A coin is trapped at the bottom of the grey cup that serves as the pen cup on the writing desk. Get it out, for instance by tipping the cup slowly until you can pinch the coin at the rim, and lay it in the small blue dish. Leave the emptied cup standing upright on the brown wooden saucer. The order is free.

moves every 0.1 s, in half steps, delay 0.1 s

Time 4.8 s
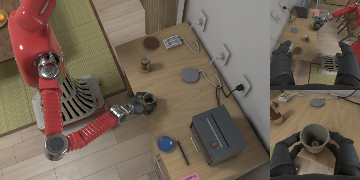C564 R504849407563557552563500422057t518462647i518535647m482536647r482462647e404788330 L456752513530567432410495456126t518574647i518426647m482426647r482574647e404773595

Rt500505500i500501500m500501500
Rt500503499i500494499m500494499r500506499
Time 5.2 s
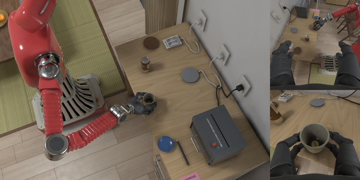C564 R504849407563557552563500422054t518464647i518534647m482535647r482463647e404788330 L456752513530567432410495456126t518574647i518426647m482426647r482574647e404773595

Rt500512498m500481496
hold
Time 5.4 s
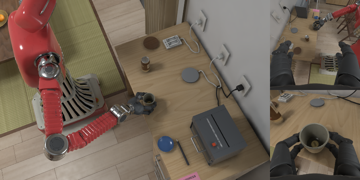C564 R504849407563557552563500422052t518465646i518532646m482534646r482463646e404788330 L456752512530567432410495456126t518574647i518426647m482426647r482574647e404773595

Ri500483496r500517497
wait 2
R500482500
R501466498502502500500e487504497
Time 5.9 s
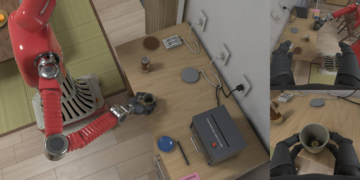C564 R504849407563557552563500422051t518465647i518532646m482533646r482464646e404788330 L456752513530567432410495456126t518574647i518426647m482426647r482574647e404773595

R507446484511510504500
R514438472524520507500
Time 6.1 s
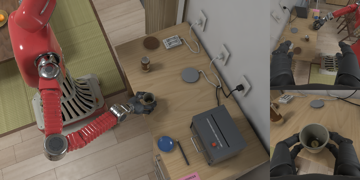C564 R505845407564557552562501422051t518465647i518532646m482533646r482464646e402789329 L456752513530567432410495456126t518574647i518426647m482426647r482574647e404773595

R520446461538532512500
R523460456546540514500
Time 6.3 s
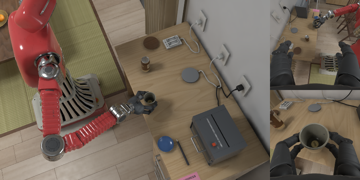C564 R506839403567553552555512417051t518465647i518532646m482533646r482464646e399789329 L456752513530567432410495456126t518574647i518426647m482426647r482574647e404773595

R524476453547542516500e477514497
R526482451549542515500e477520497
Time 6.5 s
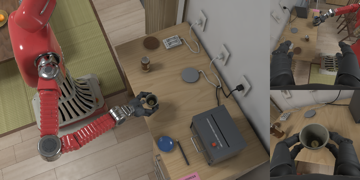C564 R508836400570550551545525414051t518465647i518532646m482533646r482464646e398789329 L456752513530567432410495456126t518574647i518426647m482426647r482574647e404773595

R527486449549542515500e481524498
R527490449549544515500e485532499
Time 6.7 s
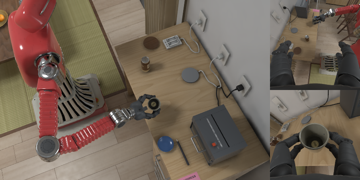C564 R511834395575545548530542414051t518465647i518532646m482533646r482464646e396791329 L456752513530567432410495456126t518574647i518426647m482426647r482574647e404773595

R527492449549544515500e486542503 Le500500500
R525496449549542515500e487552505
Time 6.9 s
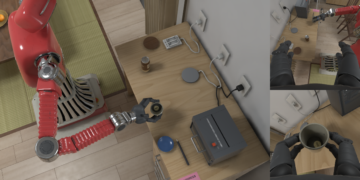C564 R514833389580541543514558420051t518465647i518532646m482533646r482464646e394794329 L456752512530567432410495456126t518574647i518426647m482426647r482574647e404773595

R527498449549542517500e492560508
R528498451549542517500
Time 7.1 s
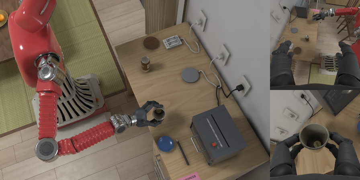C564 R517833383584538538499572430051t518465647i518532646m482533646r482464646e393799329 L456752513530567432410495456126t518574647i518426647m482426647r482574647e404773595

R528496451551544517500
R526500451549544515500
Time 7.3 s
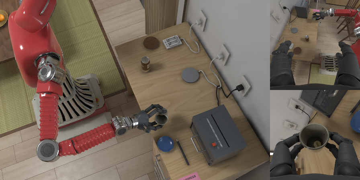C564 R521833377588537530482585450051t519465647i518532646m482533646r482464646e392808331 L455752512530567432410495456126t518574647i518426647m482426647r482574647e404773595

R526502451547542516500
R526504453544540514500
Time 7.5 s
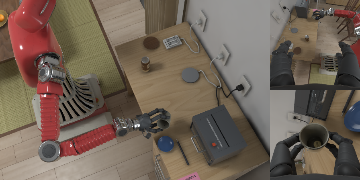C564 R523833373590537524473589464051t519465647i518532646m482533646r482464646e393811332 L456752513530567432410495456126t518574647i518426647m482426647r482574647e404773595

R523508456540534513500
R522512462531526509500e515508505
